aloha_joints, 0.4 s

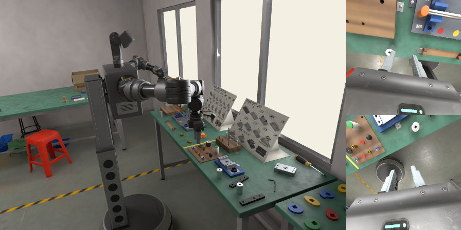R joints 116 70 -122 131 -78 2 -22, 364 -432 217, 0 0 -100, -17 -98 0, 41. L joints 99 64 -121 106 -67 -2 -53, 440 467 133, 0 0 -100, -6 -100 0, 43. Torso joints 810. Base. Camera -83 -1491 810, 27 89 -36, 95 -31 -7
[1.727, 1.111, -2.104, 1.848, -1.176, -0.037, -0.917, 0.39, 2.024, 1.225, -2.138, 2.278, -1.370, 0.027, -0.382, 0.37, 0.810, 0.000, 0.000, 0.000]

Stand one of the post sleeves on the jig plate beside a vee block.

[1.676, 1.218, -2.130, 1.797, -1.112, -0.062, -0.745, 0.39, 2.021, 1.223, -2.139, 2.273, -1.368, 0.026, -0.386, 0.37, 0.811, 0.000, 0.000, 0.000]
